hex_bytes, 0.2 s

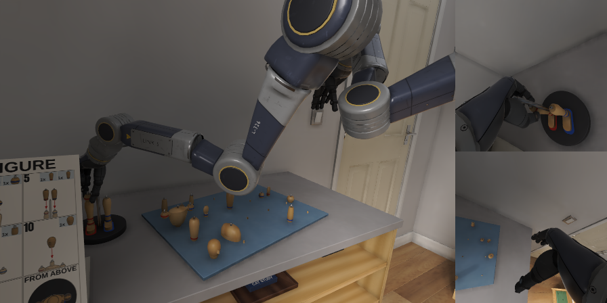R 323 26 835, 0 100 0, -19 0 98, 96, tips 15 -12 123, 21 106 124, 4 106 125, -13 107 122, -28 104 102. L -370 282 633, -14 99 -6, 84 9 -54, 12, tips 14 -26 125, 16 -62 126, 7 -44 67, -10 -42 59, -22 -41 54. Base. Camera 394, 1 22 97, 100 -4 0

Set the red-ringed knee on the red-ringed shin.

800800800800800800000800800800800800800800800800800800800800800800800800800800800800D307FF8077FF7F67C77FF8017FE81E80080181C7FC807812800800800
